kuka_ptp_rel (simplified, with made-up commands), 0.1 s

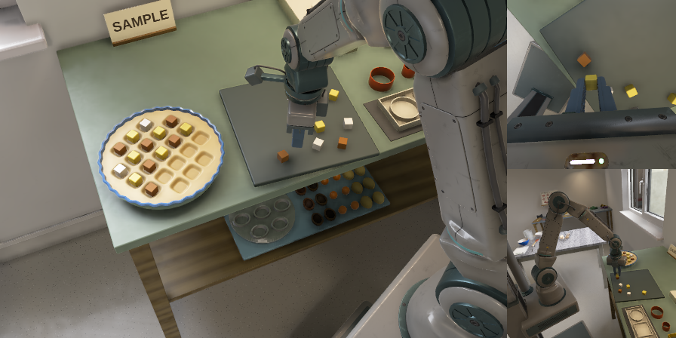R joints -8 23 -27 120 16 40 -67, 467 -107 74, 0 0 -100, 61 -79 0, 17. Torso joints 456. Camera 107 407 829, 40 -43 -81, -73 -68 1

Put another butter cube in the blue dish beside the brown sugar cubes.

PTP_REL {A1 -2.92, A2 0.54, A3 -0.57, A4 -1.83, A5 0.31, A6 1.42, A7 4.69}
GRIP(15.6)
